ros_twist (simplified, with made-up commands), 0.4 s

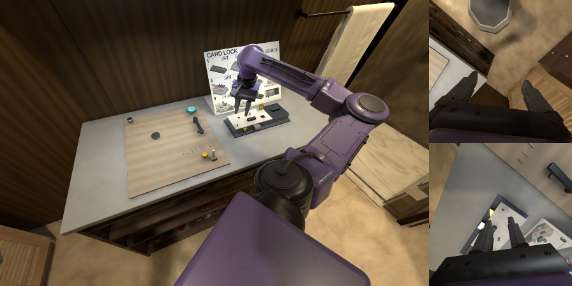R 331 -564 126, 0 0 -100, 97 25 0, 33. L 408 190 228, 0 0 -100, 0 100 0, 94. Base. Head -53 49. Camera 97 -62 549, 39 -52 -76, -80 -60 0

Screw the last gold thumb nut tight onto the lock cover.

right_twist: {linear: {x: 0.016, y: 0.119, z: 0.000}, angular: {x: -0.01, y: 0.00, z: 1.14}}
right_gripper: {position: 0.033}
left_twist: {linear: {x: 0.000, y: 0.000, z: 0.000}, angular: {x: 0.00, y: 0.00, z: 0.00}}
left_gripper: {position: 0.094}
cmd_vel: {linear: {x: 0.000, y: 0.000}, angular: {z: 0.000}}
head: {pan: 0.00, tilt: 0.00}
